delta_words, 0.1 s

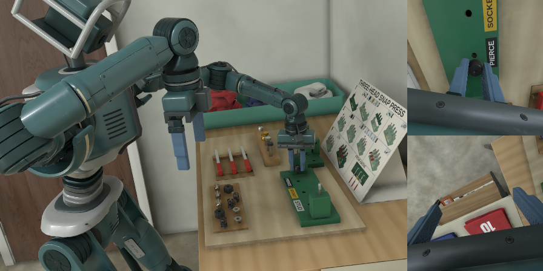R -62 324 717, 0 100 0, 23 0 97, 110. L 222 648 1202, 0 100 0, -95 0 32, 21. Base. Camera 735, -5 39 92, 99 12 0

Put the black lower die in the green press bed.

R right 0 L down 17 tipaway 0 close 20 B500500500
